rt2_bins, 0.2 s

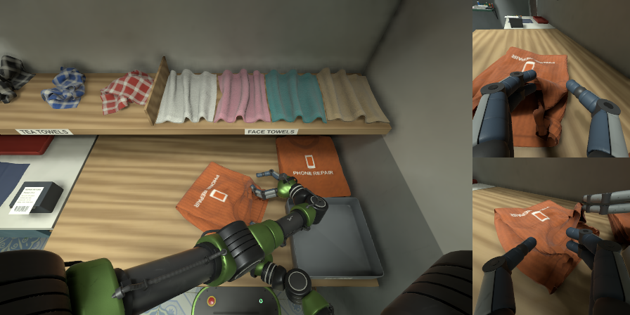R 337 -34 88, 91 35 -24, 39 -91 16, 46, tips 0 -32 145, 12 31 147, -12 31 146. L 523 -85 109, 34 89 -30, 93 -36 -2, 46, tips 0 32 145, 12 -31 146, -12 -31 147. Base. Head 0 54. Camera 104 -2 864, 58 0 -81, 0 -100 0

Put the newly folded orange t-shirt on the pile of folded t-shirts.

0 123 127 129 128 128 128 161 128 128 128 128 128 128 128 128 128 127 128 134 128 128 128 161 128 128 128 128 128 128 128 128 128 128 128 128 128 128
